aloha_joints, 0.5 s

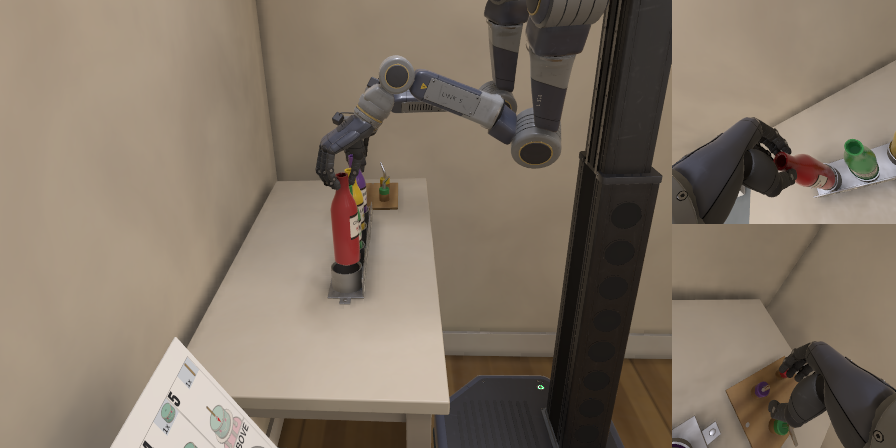R joints 63 13 -66 86 -22 -75 68, 461 -350 125, 0 0 -100, 48 -87 0, 44, tips 15 17 124, 21 76 125, 4 76 125, -12 77 122, -28 79 109. L joints -84 25 74 109 -33 -77 9, 460 97 257, 0 0 -100, -99 -17 0, 21, tips 15 -28 124, 21 -63 125, 4 -64 126, -12 -58 122, -27 -60 109. Torso joints 781. Base. Camera 348 1149 675, 11 -89 -44, -99 -9 -7
[-1.459, 0.445, 1.288, 1.895, -0.571, -1.342, 0.158, 0.21, 0.015, -0.028, 0.124, 0.021, -0.063, 0.125, 0.004, -0.064, 0.126, -0.012, -0.058, 0.122, -0.027, -0.060, 0.109, 1.104, 0.234, -1.155, 1.496, -0.382, -1.314, 1.183, 0.46, 0.015, 0.017, 0.124, 0.021, 0.076, 0.125, 0.004, 0.076, 0.125, -0.012, 0.077, 0.122, -0.028, 0.079, 0.109, 0.781, 0.000, 0.000, 0.000]

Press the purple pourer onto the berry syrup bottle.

[-1.492, 0.415, 1.298, 1.880, -0.579, -1.317, 0.195, 0.05, 0.016, -0.041, 0.120, 0.021, -0.053, 0.122, 0.004, -0.060, 0.124, -0.012, -0.058, 0.122, -0.027, -0.060, 0.109, 1.102, 0.221, -1.153, 1.441, -0.401, -1.260, 1.209, 0.46, 0.015, 0.017, 0.124, 0.021, 0.077, 0.125, 0.004, 0.076, 0.125, -0.012, 0.077, 0.122, -0.028, 0.079, 0.109, 0.781, 0.000, 0.000, 0.000]
